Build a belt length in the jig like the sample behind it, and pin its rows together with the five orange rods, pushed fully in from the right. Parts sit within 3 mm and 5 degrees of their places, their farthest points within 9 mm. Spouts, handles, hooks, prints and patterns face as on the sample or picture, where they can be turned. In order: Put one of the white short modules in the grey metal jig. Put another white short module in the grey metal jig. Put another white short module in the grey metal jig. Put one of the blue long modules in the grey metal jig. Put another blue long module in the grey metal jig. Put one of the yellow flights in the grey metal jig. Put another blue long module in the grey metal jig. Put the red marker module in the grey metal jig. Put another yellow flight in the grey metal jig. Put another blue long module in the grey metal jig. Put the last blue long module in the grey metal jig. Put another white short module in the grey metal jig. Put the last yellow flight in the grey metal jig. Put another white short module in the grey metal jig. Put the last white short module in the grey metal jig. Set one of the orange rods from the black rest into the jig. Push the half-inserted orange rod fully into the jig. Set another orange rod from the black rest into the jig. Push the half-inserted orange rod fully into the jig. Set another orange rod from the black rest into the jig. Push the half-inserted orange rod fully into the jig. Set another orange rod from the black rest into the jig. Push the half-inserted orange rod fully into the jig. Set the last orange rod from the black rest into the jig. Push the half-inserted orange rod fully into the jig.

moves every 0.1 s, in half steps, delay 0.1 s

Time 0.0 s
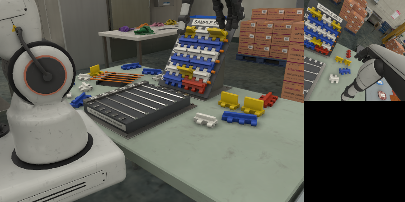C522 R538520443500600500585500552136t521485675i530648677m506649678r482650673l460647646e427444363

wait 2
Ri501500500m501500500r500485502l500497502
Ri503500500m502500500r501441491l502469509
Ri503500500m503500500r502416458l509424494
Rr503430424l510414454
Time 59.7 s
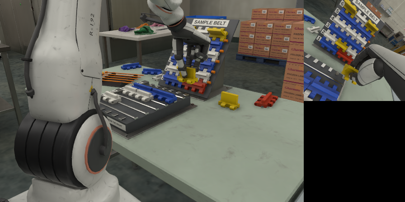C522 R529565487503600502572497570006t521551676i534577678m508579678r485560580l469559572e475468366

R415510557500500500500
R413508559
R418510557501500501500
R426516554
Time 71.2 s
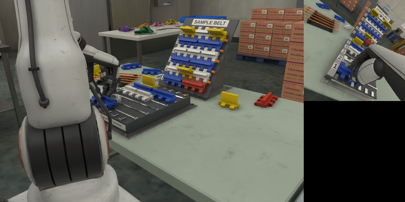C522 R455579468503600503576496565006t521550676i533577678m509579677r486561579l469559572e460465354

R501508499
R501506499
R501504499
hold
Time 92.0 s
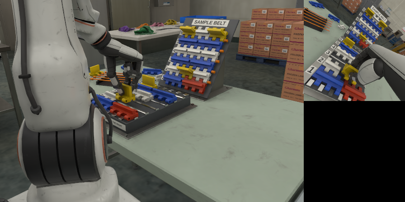C522 R474575465503600503573496569006t522552676i533579678m509579678r486561580l469559573e464464346

hold
hold
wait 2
R503498497
hold
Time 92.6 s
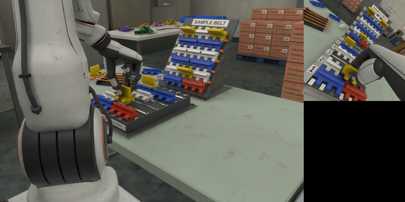C522 R474575465503600503573496569006t522552676i533579678m509579678r485561580l469559573e464464346

hold
hold
R500502500500498500500
R497504503500496500500
R496506502
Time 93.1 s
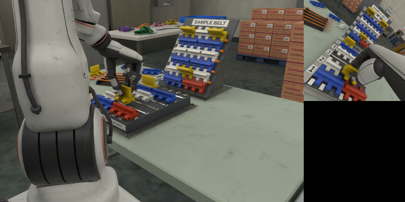C522 R474575465503600502572496569006t522552676i533579678m509579678r485561580l469559573e464464347

R497506500
R499508499
R501508499
R500508497
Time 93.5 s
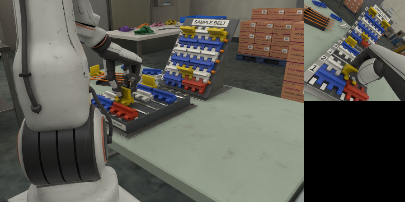C522 R473577466503600502571496570006t522552676i533579678m509579678r485561580l469559573e464464348

R500508497
R500510497
R501510499
R501506499
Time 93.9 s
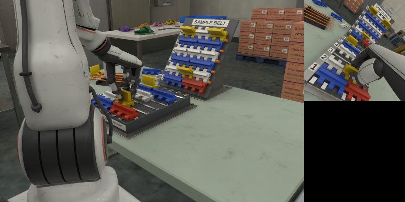C522 R473580466503600502571497570006t522552676i533579678m509579678r485561580l469559573e464464349

hold
R501500499
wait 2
Rt500511497i499494498m500496498
R501498499t500502500i500499500m500499500
R501496499t500499500i500501500m500501500
R501494499t500499500i500502500m500501500
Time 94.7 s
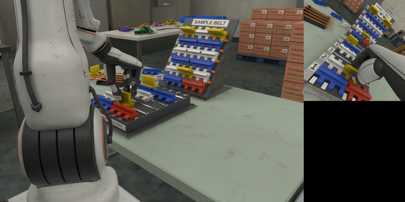C522 R473580466503600502571496570008t521551677i534580678m509580678r485561580l469559573e464464349

R501486499t500498499i500502499m500502499
R501474499t500498500i500503500m500503500
R503458497t500493500i500508500m500508500r500499502l501498503
R510444493500498500500t500492500i500510500m500510500r501495505l501497504
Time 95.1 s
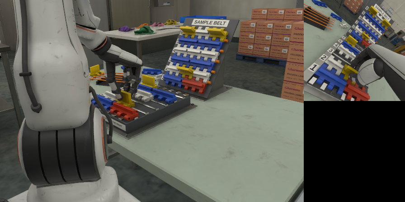C522 R473576466503600503571496570014t521548676i534583678m509583678r485561580l469559573e464464346

R532444480500494500500t500494500i500507500r500497509l501496506
R557454471500492500500r500499505l501498507
R577478473499490501500r500500504
R588498484499490501500r500500503l500501504
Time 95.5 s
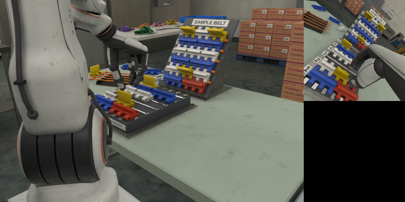C522 R480566462503600503569496573029t521541676i534591678m509592677r486557588l470555579e465463338

R587510509500490500500l501500503
R578510531500492500500r500500503
R560508536501496499500r500500503
R544504529r500500503l500500501
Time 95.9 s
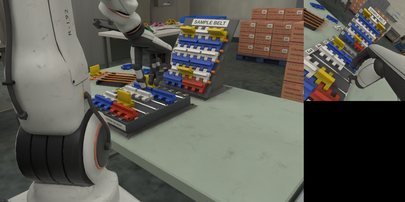C522 R500567465501600502562498578030t521541677i534591678m509592677r486557591l470555584e466463342

R522500515
hold
hold
hold
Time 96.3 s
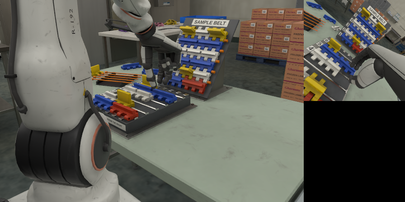C522 R504568468502600502562497578030t521541677i534591678m509592677r486557594l470555585e467463344

R500500497500500500500
hold
B500502500
B501507500
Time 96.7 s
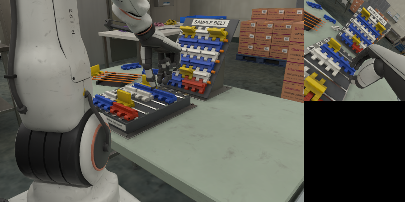C522 R504568468502600502562497578030t521541677i534591678m509592677r486557594l470555585e467463344

R500498500 B502513500
B503520500
B503526500
B504533500
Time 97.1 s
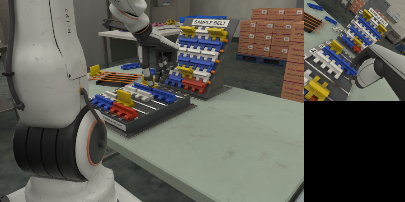C522 R501568472502600503562497578030t521541677i534591678m509592677r486557594l470555585e463464349

B504539500
B505545500
B506549500
B507554501
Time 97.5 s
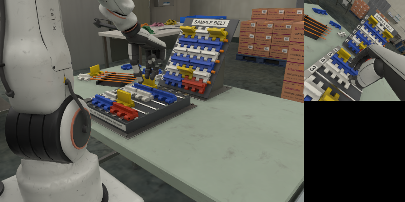C522 R491568486502600503562497578030t521541677i534591678m509592677r486557594l470555585e453464362

B507559501
B507563500
B508565500
B508567500
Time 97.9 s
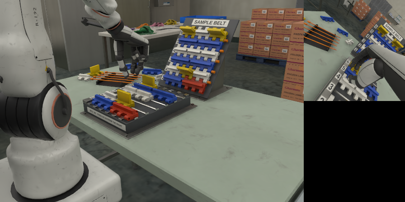C522 R472568509502600503562497578030t521541677i534591678m509592677r486557594l470555585e433464388

B508570500
B508570500
B509572500
B509572500
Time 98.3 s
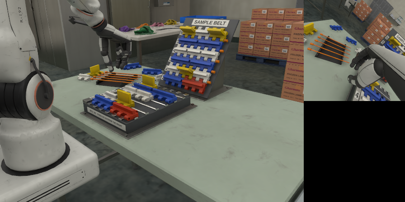C522 R454568534502600503562497578030t521541677i534591678m509592677r486557594l470555585e414464413

B509570500
B508567500
B508567500
B507563500
